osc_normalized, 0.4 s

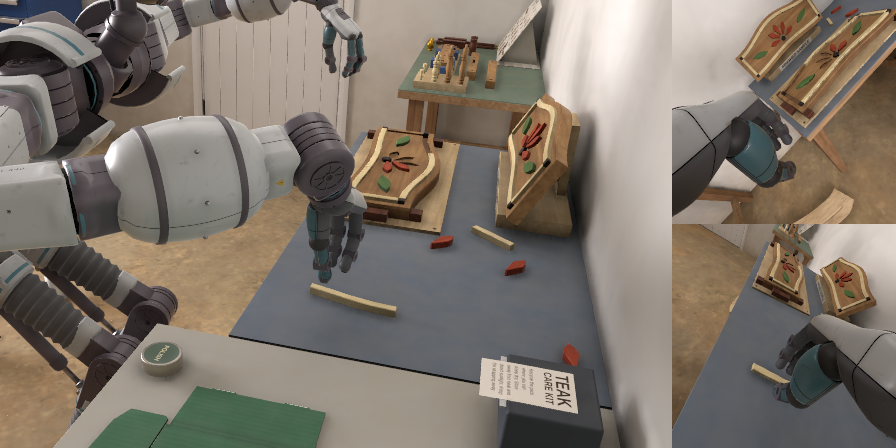R 628 -335 80, -1 0 -100, 36 93 0, 24, tips 21 36 154, 33 80 155, 9 81 155. L 521 633 157, -1 1 -100, -90 43 2, 28, tips 22 -33 153, 34 -81 154, 9 -82 154. Camera 721 -1272 609, -9 89 -44, 99 12 6

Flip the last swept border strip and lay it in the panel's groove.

[0.030, 0.043, -0.110, -0.006, -0.008, 0.030, 0.59, 0.000, 0.000, 0.000, 0.000, 0.000, 0.000, 0.000, 0.000, 0.000, -0.322, 0.232, 0.086, -0.017, -0.034, -0.111, 0.54, -0.001, 0.005, 0.002, 0.000, -0.007, 0.002, 0.000, -0.001, 0.002]
